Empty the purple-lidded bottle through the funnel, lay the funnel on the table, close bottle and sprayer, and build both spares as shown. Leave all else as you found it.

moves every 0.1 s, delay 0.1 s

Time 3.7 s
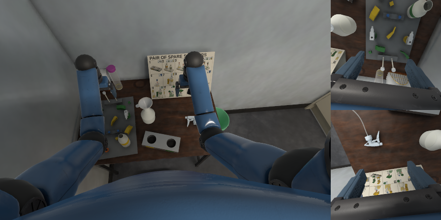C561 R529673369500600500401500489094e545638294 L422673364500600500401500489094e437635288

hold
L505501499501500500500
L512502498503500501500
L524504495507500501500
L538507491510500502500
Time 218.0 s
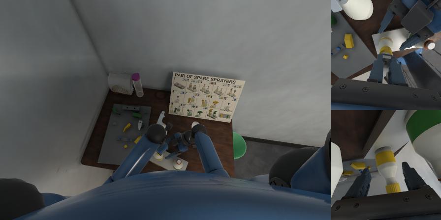C561 R498722303428564474531496405072e555649248 L492698301499600500568501427017e445649237

R480517492506496501500
R482515493
R485512495500500500500
R491508497
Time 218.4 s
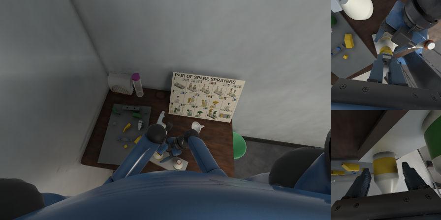C561 R491729300428565474535501406072e555649250 L492698301499600500568501427017e445649238

R495505498500500500460
R498502499500500500460
R500500500500500500460
hold
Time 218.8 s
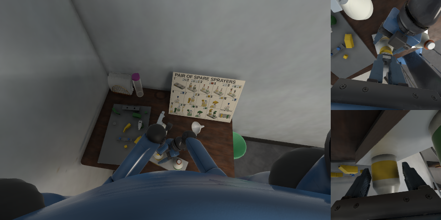C561 R489730299428565474535501406064e555649251 L492698301499600500568501427017e445649238

R500499500500500500460
R500500499500500500490
R500500499500500500490
R500500499500500500490
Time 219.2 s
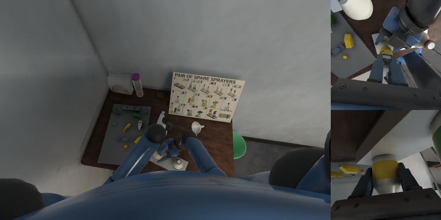C561 R489730299428565474535501406055e555649251 L492698301499600500568500427017e445649237

hold
hold
hold
hold
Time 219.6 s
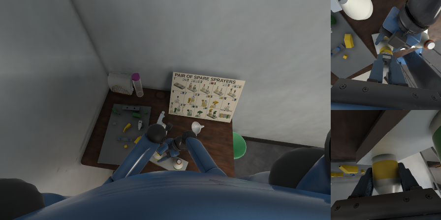C561 R489730299428565474535501406055e555649251 L492698301499600500568500427017e445649237

hold
R500500499500499500500 L499502499500506501500
L499502499500514501500
R500500499500497500500 L499502500499526501500
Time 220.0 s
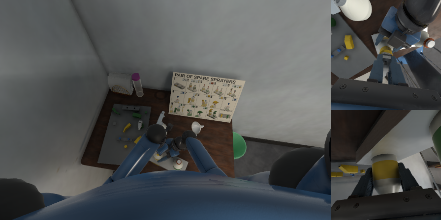C561 R489730299428565474535502407055e555649251 L492698300499600500560500420017e445649237

R500500499500495500500 L499502500499537501500
R500500499500494500500 L499502500499546501500
R500500499500494500500 L498502500499553501500
R500500499500493500500 L498502500500556500500
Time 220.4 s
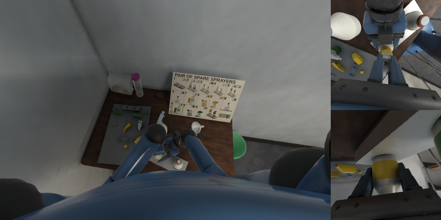C561 R489730299430565469541501409055e554649253 L492698300499600499509499400017e445649238

R501500499500493500500 L498502501500556501500
R500500499500493501500 L499502501500556501500
R500500499500493501500 L499502501500556501500
R500500499501493500500 L499502501501557501500
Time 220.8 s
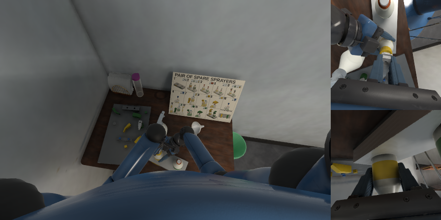C561 R490730299434564462551501414055e552649259 L492698300500600498424499435017e445649238

R500500499501494500500 L499502502501557501500
R500500499500494500500 L499502502501556500500
R500500499500493500500 L499502502501556500500
R500500499501493500500 L500502502501556500500
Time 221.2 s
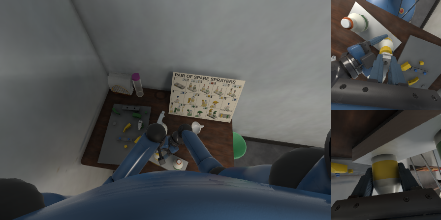C561 R490730299437564457558501418055e551649261 L492698300499600498400499503017e445649238

R501500499501493500500 L500502502501556500500
R501500499501493500500 L501502502501557500500
R501500499501493500500 L501502502501557499500
R500500498500493500500 L501502501501556499500
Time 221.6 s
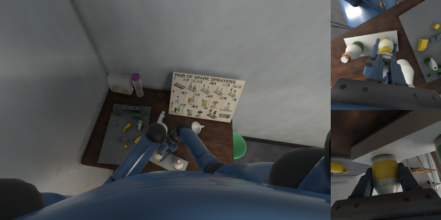C561 R490730299442565451565502424055e549648265 L492699300498600498436501577017e446649238

R500500498500493500500 L501502501501556499500
R501500498500493500500 L501502501501557499500
R501500498500493500500 L501502501500557498500
R501500498500493500500 L500502500500556498500
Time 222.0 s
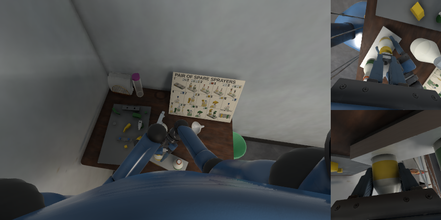C561 R490730298446565446572502431055e548647268 L492699300498600499515502599017e446649238

R501500498500493500500 L500502500500556499500
R501500498500493500500 L501502500500557499500
R501500499500493500500 L501502500500557499500
R501500498500493500500 L500502500499556499500
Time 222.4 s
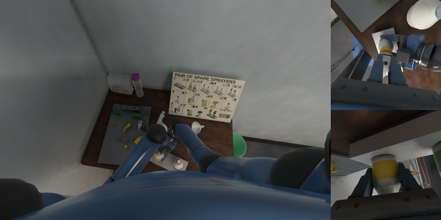C561 R490730298452565440579502439055e545646273 L492699301498600499590502545017e445649238

R501500498500494500500 L500502500499555499500
R501500498500494500500 L500502499499550499500
R501500498500494500500 L499502499499543500500
R501500499500496500500 L499502499500531500500
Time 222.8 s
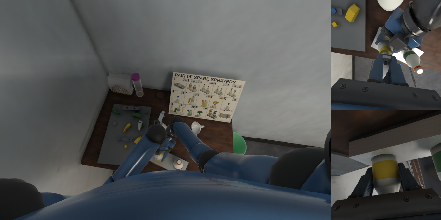C561 R491730298457565437583502445055e544645275 L492699300499600499598501480017e445649238

R501500499500497500500 L499502499500520500500
L499502499500510500500
hold
hold
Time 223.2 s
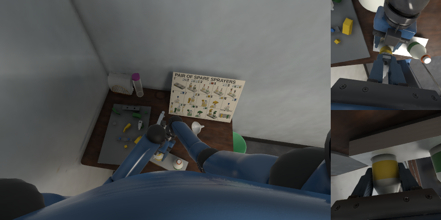C561 R491730298459565436585502448055e543645277 L492699300499600500590501455017e445649237

L500500500
hold
hold
hold
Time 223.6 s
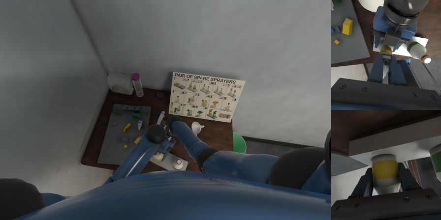C561 R491730298459565436585502448055e543645277 L492699300499600500590501455017e445649237

hold
hold
hold
hold
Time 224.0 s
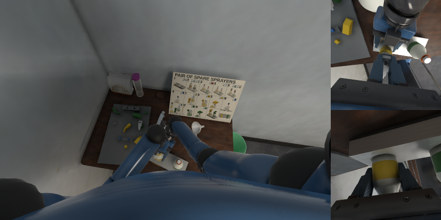C561 R491730298459565436585502448055e543645277 L492699300499600500590501455017e445649237

L500500500500500500515
hold
hold
hold
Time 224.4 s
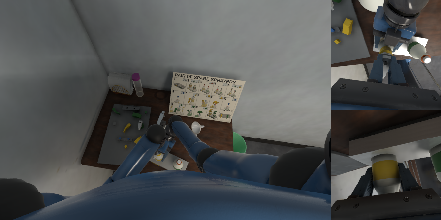C561 R491730298459565436585502448055e543645277 L492699300499600500590501456017e445649237

hold
hold
hold
L500498499
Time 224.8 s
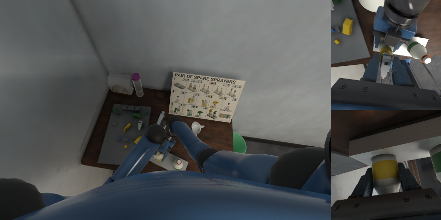C561 R491730298459565436585503448055e543645277 L492699300499600500590501456032e445649237

L500497499
R500500499500501500500 L500495499500494501500
R500500499500503500500 L500492500500486501500
R500500499499507500500 L501492500500475500500
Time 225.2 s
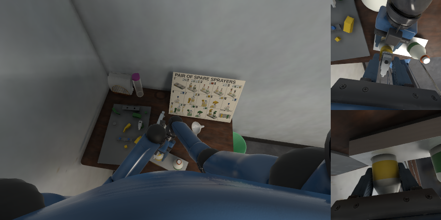C561 R491730298458565436585503447055e543645276 L492697300498600499592501461032e445649237

R499500500499512500500 L500494500500462500500
R499500500500517500500 L500496500501452500500
R499500501500519499500 L501498500501446500500
R499500500499517500500 L501500499501443501500
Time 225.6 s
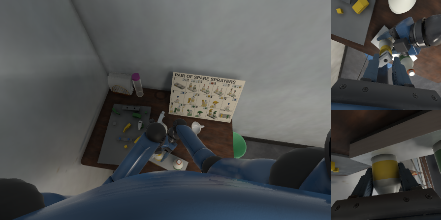C561 R490730298447565446573503432055e547647270 L492695300499600499598501522032e445649238

R499500500499513500500 L500500500501442501500
R500500500499508500500 L500500500501442500500
L500500500501441500500
L500500500500441500500
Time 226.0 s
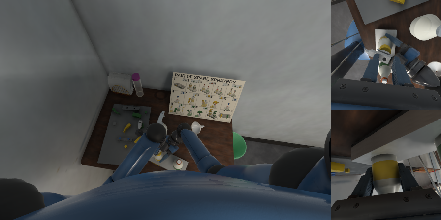C561 R490730298439564454561502421055e550648263 L492695300499600500545501589032e445649238

R500500500500500499514 L500499500500442500500
R500500500500500499508 L500499500501442500500
L500500500501442501500
R500499500500502500500 L500500500501442501500
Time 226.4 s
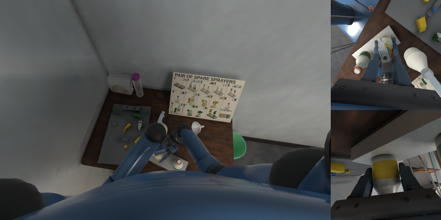C561 R490730298439565454561502421069e550648263 L492695301499600500450500586032e445649238

R500499501500504500500 L500500501501441500500
R500500501500507500500 L500500500501441500500
R499500501500512501500 L499500500501442500500
R499500500499514501500 L499500500501442500500
